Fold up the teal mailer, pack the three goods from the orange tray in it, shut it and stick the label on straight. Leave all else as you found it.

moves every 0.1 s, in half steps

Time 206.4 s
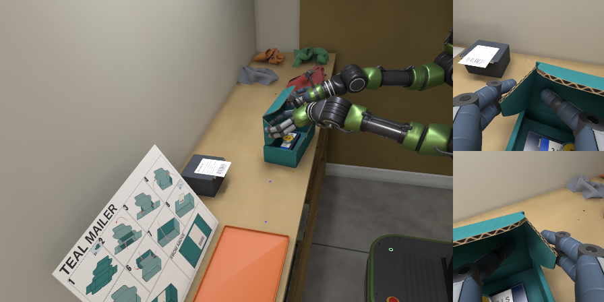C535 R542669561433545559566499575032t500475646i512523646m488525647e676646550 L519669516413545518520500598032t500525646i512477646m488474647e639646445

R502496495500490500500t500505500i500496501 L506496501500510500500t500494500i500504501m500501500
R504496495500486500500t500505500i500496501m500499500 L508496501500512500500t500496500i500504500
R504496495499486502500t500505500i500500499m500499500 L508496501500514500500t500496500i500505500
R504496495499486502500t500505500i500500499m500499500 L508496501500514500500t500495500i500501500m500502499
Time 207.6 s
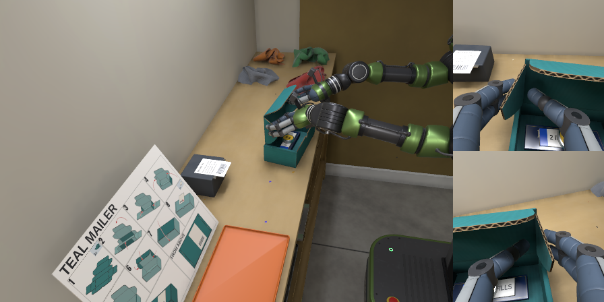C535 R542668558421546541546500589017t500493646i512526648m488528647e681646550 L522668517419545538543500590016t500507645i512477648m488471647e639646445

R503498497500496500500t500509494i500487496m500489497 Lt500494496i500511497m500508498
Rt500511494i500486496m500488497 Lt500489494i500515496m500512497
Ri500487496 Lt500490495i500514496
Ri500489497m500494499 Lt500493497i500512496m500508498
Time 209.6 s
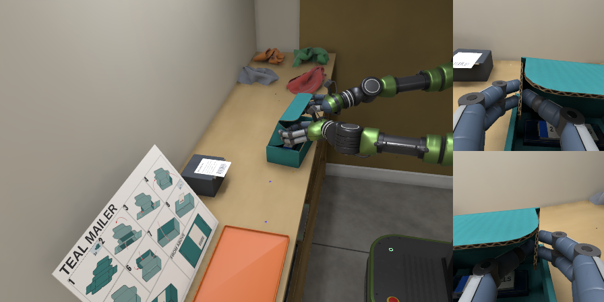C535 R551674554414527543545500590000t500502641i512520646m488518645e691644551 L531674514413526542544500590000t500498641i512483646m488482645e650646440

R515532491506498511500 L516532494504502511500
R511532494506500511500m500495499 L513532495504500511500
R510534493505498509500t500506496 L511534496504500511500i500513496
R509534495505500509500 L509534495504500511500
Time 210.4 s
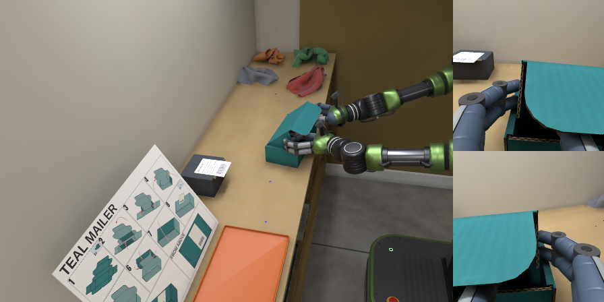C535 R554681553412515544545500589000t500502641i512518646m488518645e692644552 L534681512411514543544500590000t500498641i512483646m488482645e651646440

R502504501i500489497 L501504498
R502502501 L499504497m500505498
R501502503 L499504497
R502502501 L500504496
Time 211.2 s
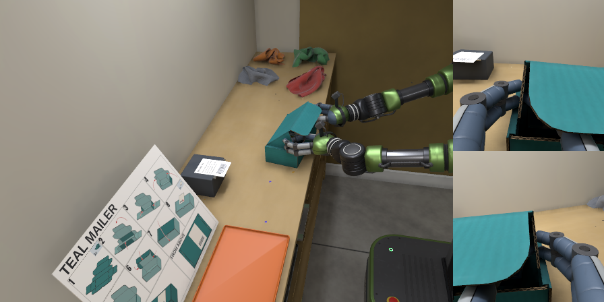C535 R555681554411515544545500590000t500501641i512516646m488517645e693644551 L534681512412514544545500589000t500500642i512485646m488483644e651646440

R502502501 Lt500490495i500510497m500503500
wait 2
Rt500509496i500493498
R502500501t500504498i500496499m500497499
Rt500500499i500501500m500501500
R501498503t500498500i500502500m500502500
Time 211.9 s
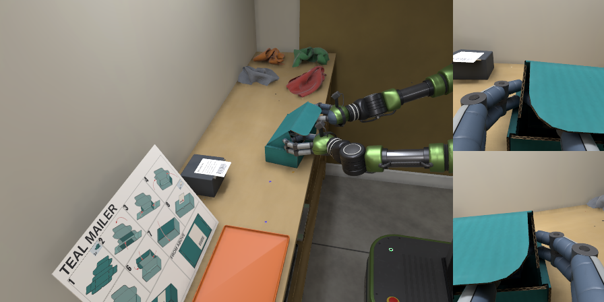C535 R555681554411515544545500590000t500500642i512516646m488517646e693644551 L534681511412514544545500589000t500500642i512485646m488483645e651646440

R501498503t500498500i500503500m500503500
Rt500497500i500504500m500504500
R502496501t500485501i500508500m500509500
R502496501t500478502i500506500m500506501
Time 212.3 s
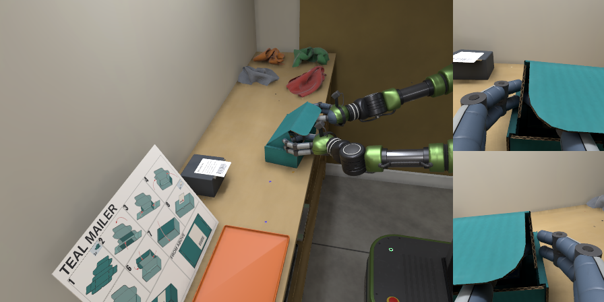C535 R555681554411515544545500590011t500494642i512521646m488522646e693644551 L533681511411514544545500589000t500499642i512485646m488483645e651646440

R504496500i500502501m500502501
R517494497t500491502i500498501m500498501
R533492491t500498501i500498500m500496500
R543490487 Lt500490494i500510497
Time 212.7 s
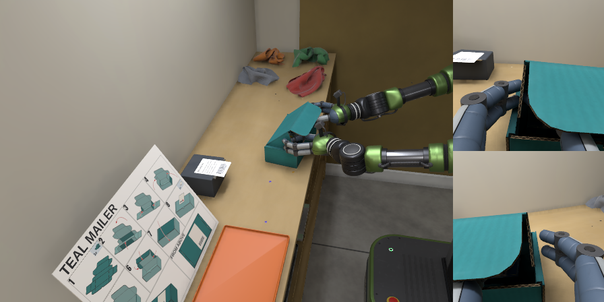C535 R557680554411515544545500590030t500477645i512523647m488524647e696643552 L533681511411514544545500589000t500499642i512485646m488483645e651646440

R547492484
R547492484
R544492485 Lt500489494m500504499
R530494492
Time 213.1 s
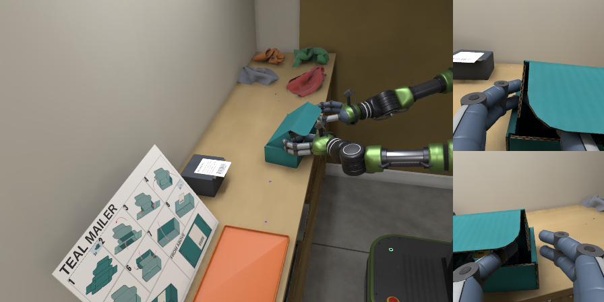C535 R565679551411515544545500590029t500477645i512522646m488522646e703641554 L533681511411514544545500589000t500499642i512484647m488483645e651646440

R515496496
hold
hold
R501500498
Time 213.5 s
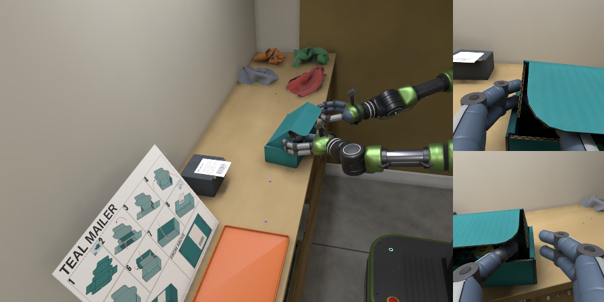C535 R567678551411515544545500590028t500477645i512522646m488522646e704641555 L533681511411514544545500589000t500499642i512484647m488483646e651646440

hold
hold
hold
R509490519t500495500i500505500m500505500
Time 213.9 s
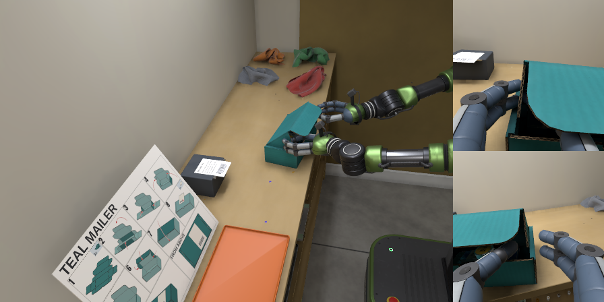C535 R567678551411515544544500590029t500477645i512522646m488522646e704641555 L533681511411514544545500589000t500499642i512484647m488483646e651646440

R517482536502500501500t500487500i500513500m500513500
R525478553t500480500i500519500m500520500
R522476554508498501500
R514470552524492504500t500490500
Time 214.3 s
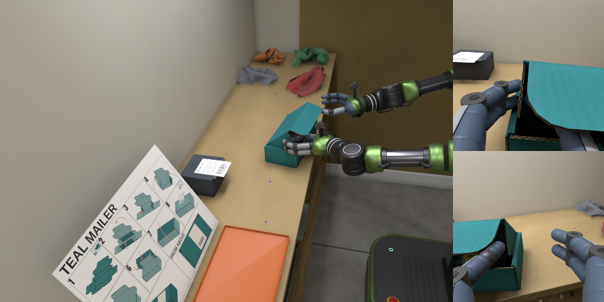C535 R571674559411513544544498590065t500458645i512540647m488540647e709639550 L533681511411514544545500589000t500499642i512484647m488483646e651646440

R499460546545486507500t500497500i500504500
R486456535566482510500
R473452525580478512500
R466454518588474513500
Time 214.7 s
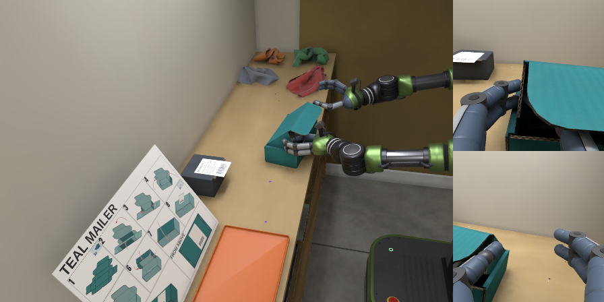C535 R568666565406492534535465587069t500456645i512542647m488542646e707639542 L533681511411514544545500589000t500499642i512484647m488483646e651646440

R461456513588472513500
R458462505587470511500
R454468499586468508500
R449476490585464505500 Lt500488493
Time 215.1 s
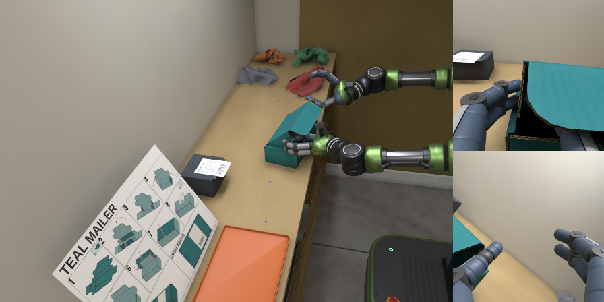C535 R560659565404474506524426563069t500456645i512542647m488542646e698642540 L533681511411514544545500589000t500499642i512484647m488483646e651646440

R447484485583460505500
R445488480582456502500
R444488477582454502500
R443488476581452501500
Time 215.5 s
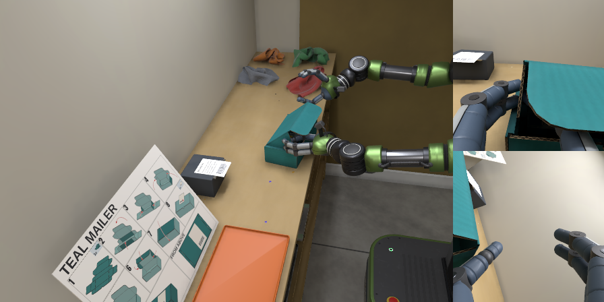C535 R551657561407479468514404524069t500456645i512542647m488542646e684645545 L533681511411514544545500589000t500498642i512484647m488483646e651646440

R443490475579452500500
R444492473578450498500
R445496471577448495500
R446500469574444492500
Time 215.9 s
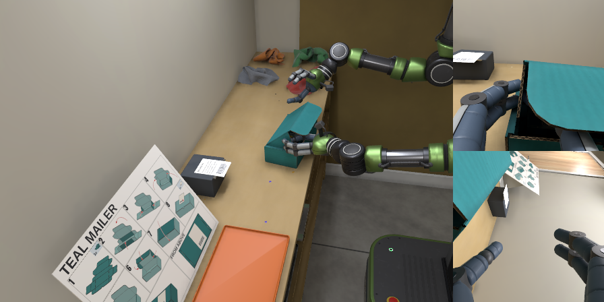C535 R541657556422503437512403481069t500456645i512542647m488542646e668646552 L533681511411514544545500589000t500498642i512484647m488483646e651646440

R449508466573442489500
R452514465569440483500
R455518462567440477500
R455522462562440469500
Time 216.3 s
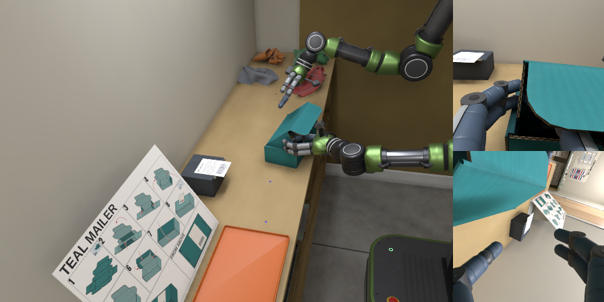C535 R533661549451539422516416448069t500456645i512542647m488542646e647642558 L533681511411514544545500590000t500498642i512484647m488483646e651646440

R456524461555440461500
R457524463548440451500
R461526465540444446500
R466532467531454450500
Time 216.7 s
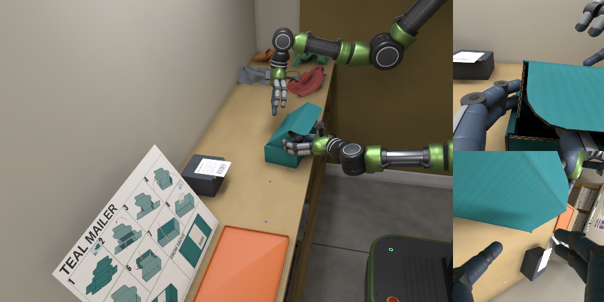C535 R527667543494568427515428432069t500456645i512542647m488542646e621630559 L533681511411514544545500590000t500498642i512484647m488483646e651646440

R476540470524468460500
R487552475515482476500
R498560479
R509556484503498497500
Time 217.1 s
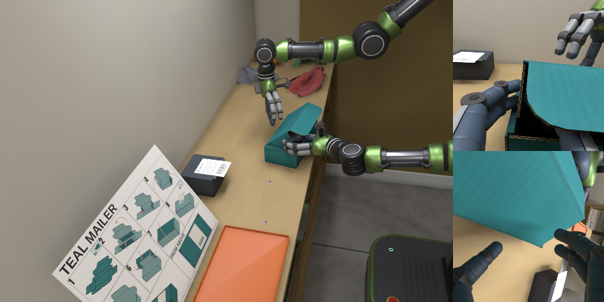C535 R525676539513573433513432428069t500456645i512542647m488542646e606618556 L533681511411514544545500589000t500498642i512484647m488483646e651646440

R515546487
R513526491
hold
hold
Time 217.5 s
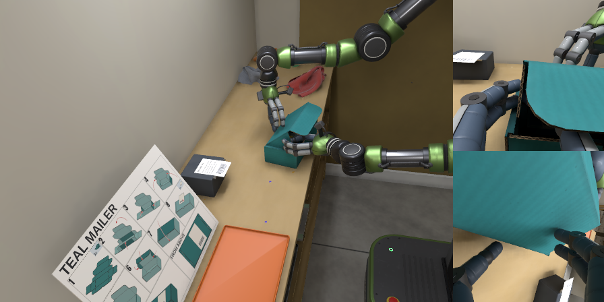C535 R526681538513574434513433427069t500456645i512542647m488542646e607619555 L533681511411514544545500589000t500498642i512484647m488483646e651646440

hold
L503502497t500492495i500508498m500503499
Lt500498499i500502500m500501500
L502500496t500501500i500499500m500499500
Lt500502500i500498500m500498500
R502500501498500499500 L502498496t500503500i500497500m500496500
R503500499497502501500 L501496498t500505500i500496500m500495500
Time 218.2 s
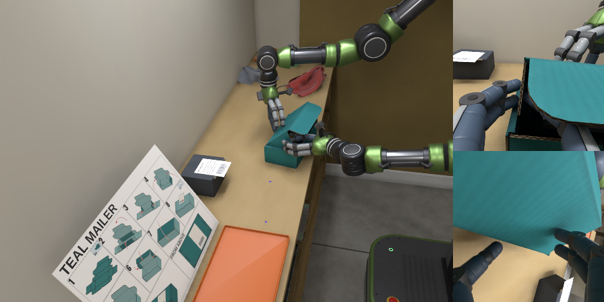C535 R526681538513574434513432428069t500456645i512542647m488542646e607619555 L533681511412515544545500589003t500501642i512482647m488480646e651646440

R503500499497504501500 L501496498t500521502i500492500m500491501
R503500497497504501500 L502496496i500496499m500494500
R503500499496504498500 L514494489t500514502i500499499m500498500
L529492480t500506501m500503500
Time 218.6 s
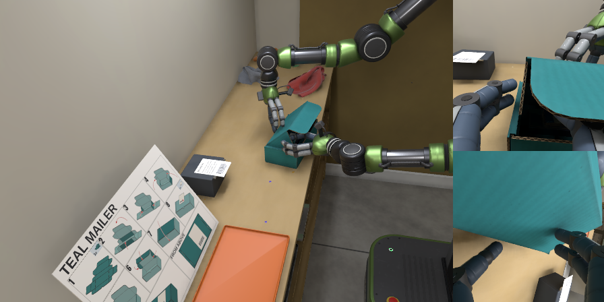C535 R526681537511572432512431429070t500456645i512543646m488542646e608619555 L533680510412515544545500589028t500521645i512477647m488474646e652645440

R503500499498502499500 L538492473i500501500m500504500
L541490472
L541490472
L540492474
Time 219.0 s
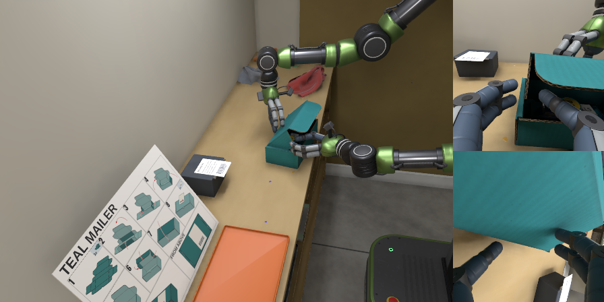C535 R526681537511572431511430429070t500456645i512543646m488542646e607619556 L540679505412515544545500589028t500523645i512478647m488477646e659644438

L528494482
hold
hold
Ri500499500
hold
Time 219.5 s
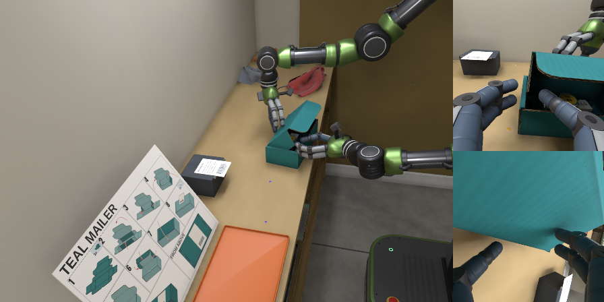C535 R526681537511572431511430429070t500456645i512543646m488542646e607619556 L543679503412515544545500589028t500523645i512478647m488477646e663643437

Ri500498500 L507496499t500497500i500504500m500503500
L539488491497500497500t500496500i500505500m500504500
L572478486496500494500t500496500i500505500
L593462502491500485500t500496500i500505500m500504500
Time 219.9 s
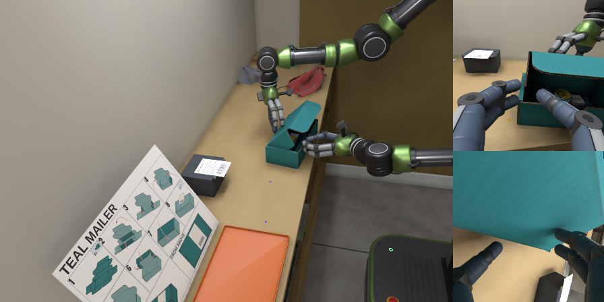C535 R526681537511572431511430429070t500456645i512543646m488542646e607619556 L550677502412518544545500589020t500519645i512482647m488481646e668642435

L592452528489500480500t500496500i500505500m500504500
L576448560488500477500t500496500i500505500m500504500
L557452578491498481500t500496500i500505500m500504500
L531464577494498484500t500496500i500504500m500504500
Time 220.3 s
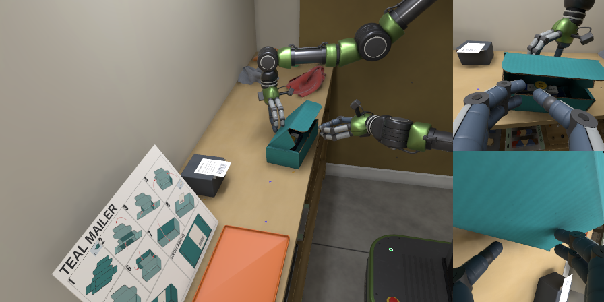C535 R526681537511572431511430429069t500456645i512542646m488542646e607619556 L563669512415532542544501590010t500514645i512488647m488485646e673638423

Ri500499501 L511476568496500489500m500504500
L491492553t500498500m500504500
L479502541t500494498i500506498m500504499
Ri500499500 L482506525t500499500i500501500m500502500
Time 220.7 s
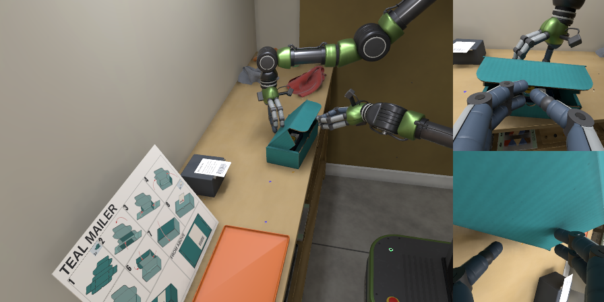C535 R526681537511572431511430429069t500456645i512542647m488542646e607619556 L561667521416535541544500590001t500509644i512492646m488490646e664641422

Lt500495498i500504498m500504499
Lt500502501i500498501m500500501
hold
Li500497501
hold
Ri500500499 L497498501
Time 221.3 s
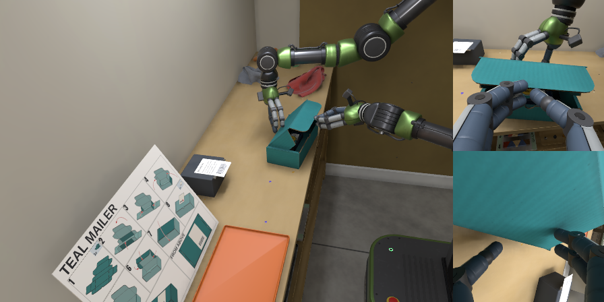C535 R526681537511572431511430429069t500456645i512542647m488542646e607619556 L561668522416535541544500590003t500511645i512490646m488490647e663641424

L492496503500502500500
R505498498497504501500 L492502503502502501500
R508498497496506500500 L495510502503502503500
R511498496494510499500 L497518501
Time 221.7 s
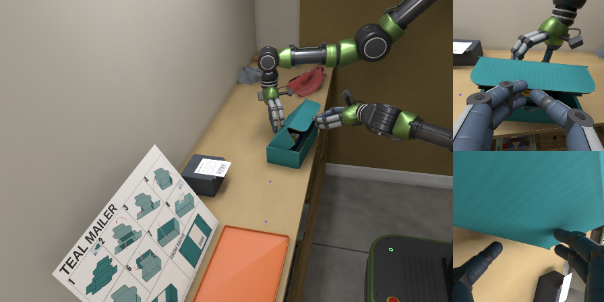C535 R526681537510571430509429430069t500456645i512541646m488542646e608620556 L559668522416535543545500589004t500511645i512490646m488490647e662642425

R511498496494510499500i500501501 L497518503502500505500
L497520503502500505500
R505500498 L494520504504500506500
L494522504504500506500t500501501
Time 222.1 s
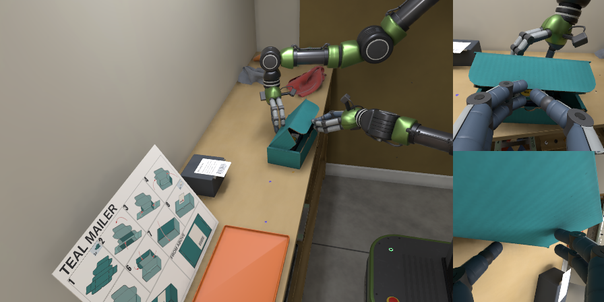C535 R527681537507569428506427432069t500456645i512542646m488542646e610622556 L559672522415531543546500589003t500511645i512490646m488490647e662642426

L491522505504500506500
R503500499502498501500 L491520505502500505500
L489520506
L488518508
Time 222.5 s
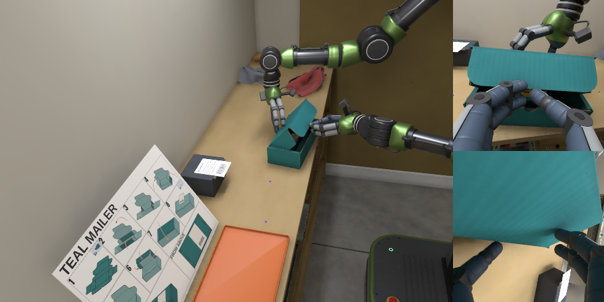C535 R527681537507569428506427432070t500456645i512543647m488542646e610621556 L557675523415528544546500589003t500511645i512490646m488490647e660643427

L486518507
L485516509
R503500499500498500500 L483514508
L483512510
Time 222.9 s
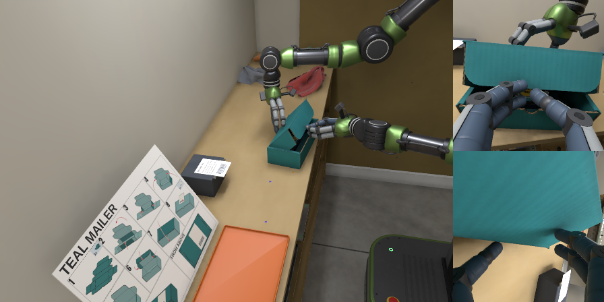C535 R527681537507569428507427431070t500456645i512543647m488542646e610621556 L554678525415528544546500589003t500510645i512490646m488490647e658644430

R503500499502498501500 L483510510
L489506510494500489500
R503500497504496502500 L494502508488500477500t500502501
R503500497504494502500 L498496505483500468500
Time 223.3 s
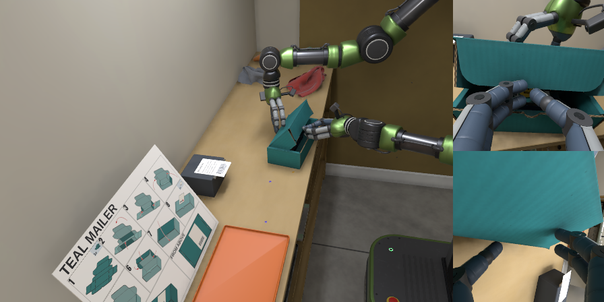C535 R527681537508569428507428431070t500456645i512543647m488542646e610621556 L552680526416533543546500589003t500511646i512490646m488490647e656644432

R503500497504494502500 L498496504481500465500
R505500498504494502500 L499496502481500463500t500500499
R505502498504494502500 L499496502480498462500t500499499i500500501
R505502498504494500500 L500496500480498462500
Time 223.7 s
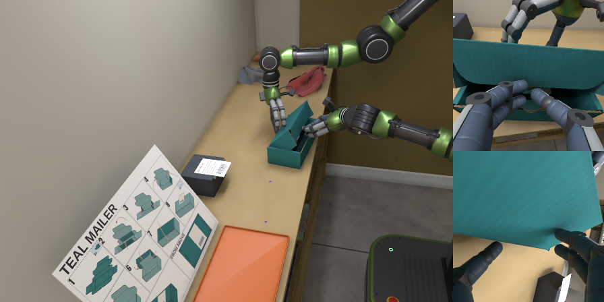C535 R527681537510571430510429430070t500456645i512543647m488542646e609621556 L552680527426555539546500589004t500512646i512490646m488490647e652645435

R503500497504494500500 L500496500481498465500
R503500497 L501498498487500475500
hold
Li500498501
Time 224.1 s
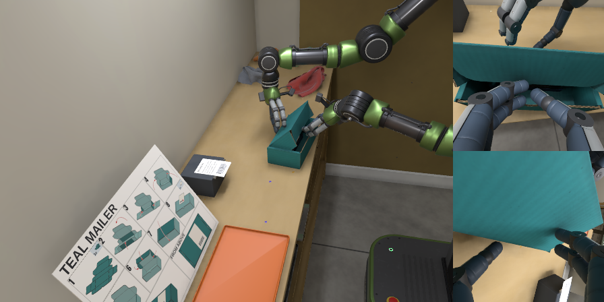C535 R527681536512572431511430429070t500456645i512543647m488542646e609620555 L552680526435569533546500589003t500511645i512492646m488490647e648646439

R505500498
Ri500499500 Li500497501
R505500498502498501500
R507502494507492503500 L504500500500498500500i500496502
R510504492514484504500i500499500 L507502499500496500500
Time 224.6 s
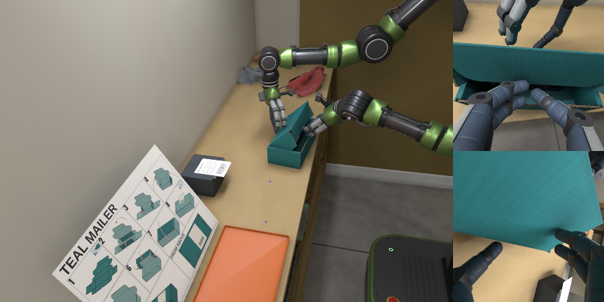C535 R527681536512573432512431428070t500456645i512543646m488542646e609621555 L552680526436569533545500589003t500511645i512492646m488490647e648646439

R511506490519478506500 L512502499i500495502
R512506488522476505500 L511502496500496500500
R511506490521478507500i500496501 L511502496
R510508492519482506500i500495501 L508502497
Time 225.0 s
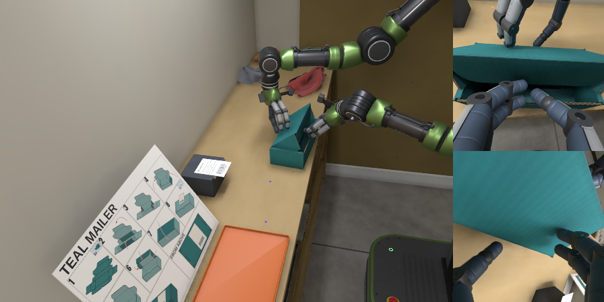C535 R529682535518580442523440424071t500456645i512545646m488542646e609621551 L554681526435570531543500590004t500511645i512490647m488490647e649646437

R511508494519486506500i500495501 L508502497
R511508494519486506500 L511502496
R511510494520488509500i500493500 L516498494
R511510494520490509500 L521494492
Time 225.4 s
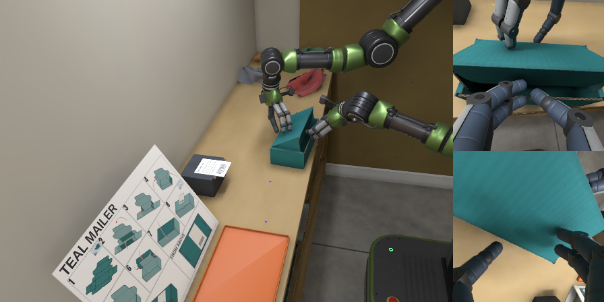C535 R529682534519586452531449420071t500456645i512545647m488542646e611623549 L556682525436570531543500590005t500511645i512489647m488490647e651645436

R511512494518492508500i500492500 L524490491i500498500
R511510496518492508500 L525490489i500499500
R510512498518492508500i500492501 L525492489
R508508497518492508500 L525494489i500501500
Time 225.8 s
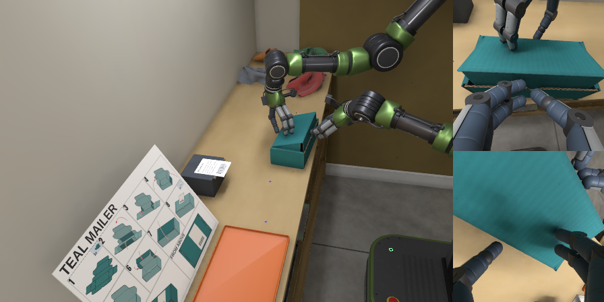C535 R530684534517591462537458417070t500456645i512543646m488542646e614625546 L560680523435570531543500590005t500511645i512488647m488490647e654645433

R508510497520492509500 L521496492i500502500
R509510495523492512500
R508512497525492513500i500494500
R508512497525494513500
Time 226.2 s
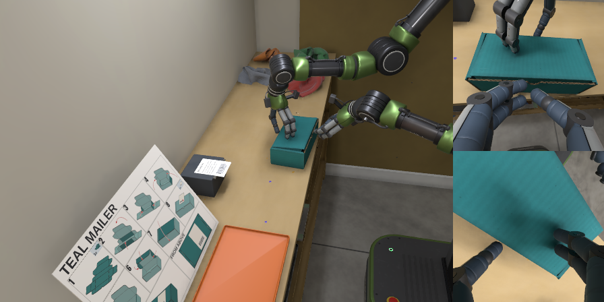C535 R531685533513596474543471414069t500456645i512541647m488542646e617627543 L562680522435570531543500590004t500511645i512490647m488490647e655644431

R505508498517496510500
hold
Ri500497500
hold
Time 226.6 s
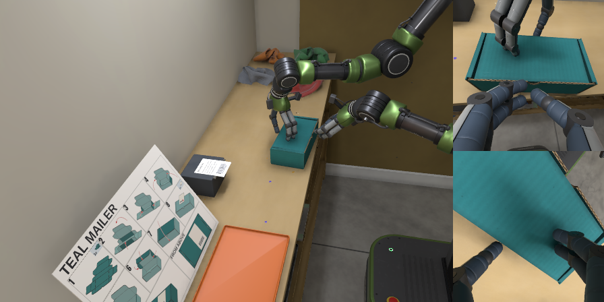C535 R531686533510598481545479413069t500456645i512540647m488543646e619629541 L562680522435570531543500590004t500511645i512490647m488490647e655644432

Ri500498500
hold
Ri500498500
R504500502t500504500i500494500m500496500 L501496494t500504500i500496499m500496500
R501480503t500512500i500487500m500488500 L497488463499502502500t500511500i500489499m500489500
R500456504t500512500i500488500m500488500 L494480431496504505500i500490500
R497434503t500512500i500488500m500488500 L489478427491512509500m500492500
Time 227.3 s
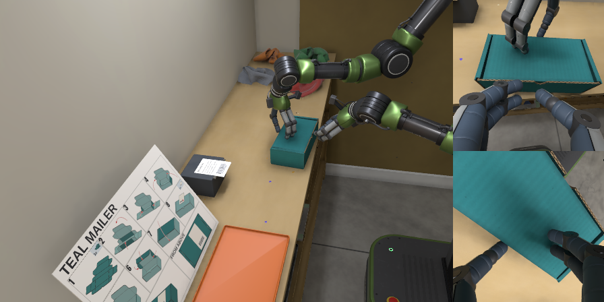C535 R531683533510598481545479413051t500465645i512531647m488534646e619629541 L561679517435569531544501590020t500520645i512482646m488483647e658644431

R498428504499504502500t500499500i500489500m500488500 L487482446486522516500
R504448506488524512500i500495500m500489500 L484488467481528522500
R509472513474550523500i500495500m500495500 L482492477479532523500
R516490518464568532500t500501500i500499500 L482492481478532525500
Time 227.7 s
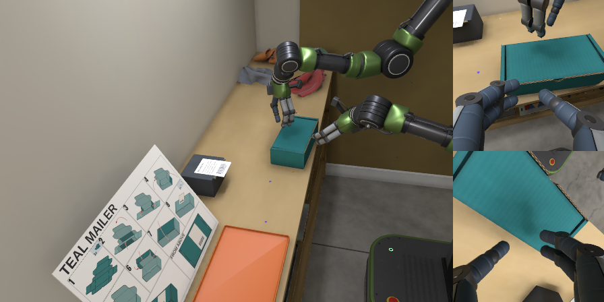C535 R531674534501597475535477409041t500465645i512523647m488522647e621630543 L558676509433565535556514581026t500522645i512480647m488479647e661643433

R520494520459574532500t500510498i500494498m500496498 L484490482476532524500
R520494520458576529500t500503500i500498500m500497500 L484492482476532524500
R519496517458578525500t500509500 L483492479479532523500
R518496514458580521500t500506499i500496499m500497499 L481492478479532523500
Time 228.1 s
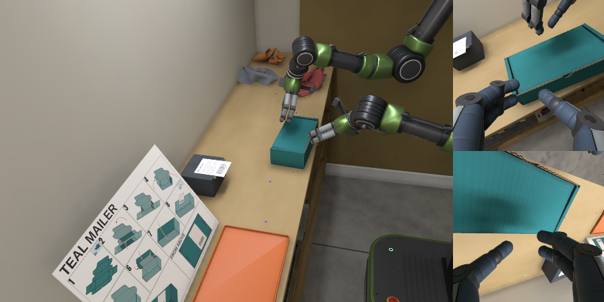C535 R533673537468586460499457410032t500471645i512520646m488520646e635638548 L555675506431560540567534566026t500522645i512480647m488479647e660644436

R518496514457580518500t500520494i500485495m500486495 L483492479479532523500
R518496514455580513500t500504501i500501501m500501501 L482492481476532524500
R517494516454580510500t500498501i500503501m500502501 L483492479476532524500
R517494516456582506500t500495503i500508502m500507502 L482492481478532525500
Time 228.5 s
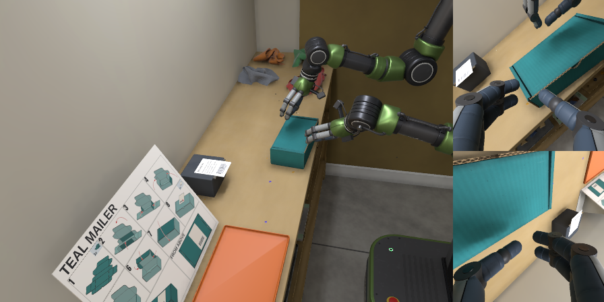C535 R535672539441571461465434433019t500481644i512516646m488516646e646642550 L552673502431555546572552546026t500522645i512480647m488479647e658645438

R516494514454582504500i500504501m500504501 L483492479479532523500
R516494514454582499500 L483492479479532523500
R516494514455580497500 L483492479477532522500
R516492514455580493500 L482490481479532523500
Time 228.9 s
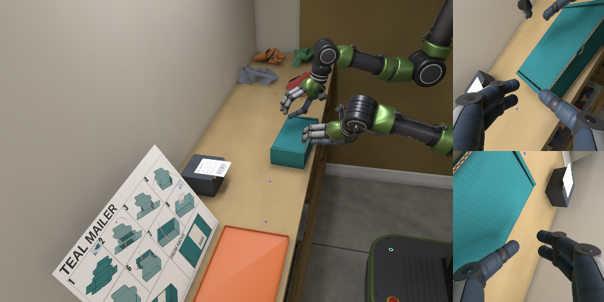C535 R537670542425562477443421477024t500479645i512520647m488520646e653644550 L548672499433552553571567524026t500522645i512480647m488479647e655645440

R516494514456580491500 L480492480478532525500
R514492513455580488500 L483492479478532525500
R513492515456580485500 L483492479476532524500
R513490515455580482500 L482490481477532522500
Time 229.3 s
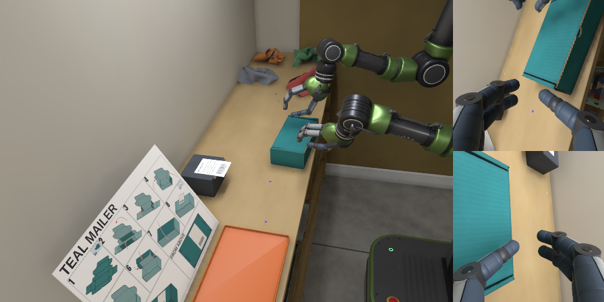C535 R540669545423563498439426528024t500479645i512520647m488520646e655644550 L545670495437550559562578501026t500522645i512480647m488479647e652646442

R513490515454578480500 L480490480479532523500
R511490514456578476500 L480490480479532523500
R511490516457576474500 L480492480478532525500
R511488516457576470500 L479492479479530523500
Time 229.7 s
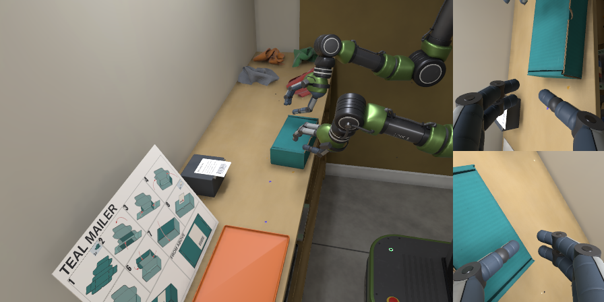C535 R541668548435575514454447571024t500479645i512520647m488520646e652644550 L541669492442549565548585479026t500522645i512480647m488479647e648646443

R511490516458576466500 L472494479481524522500
R510488517458574461500 L461496480484512521500
R508490517459572460500 L445502482489500519500
R510490517460572458500 L427508482494486517500
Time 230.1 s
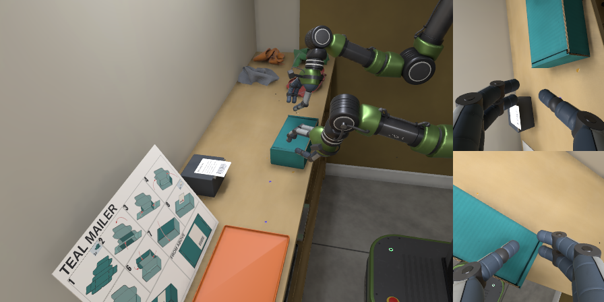C535 R543667551461591517484475596024t500479645i512520647m488520646e643641552 L535669489442548566535588466026t500522645i512480647m488479647e644646444

R508492517462568457500 L412512482502474516500
R508492512475546469500 L403516483505464513500
R504496506488524484500 L395518484507458514500
L392518482508456512500
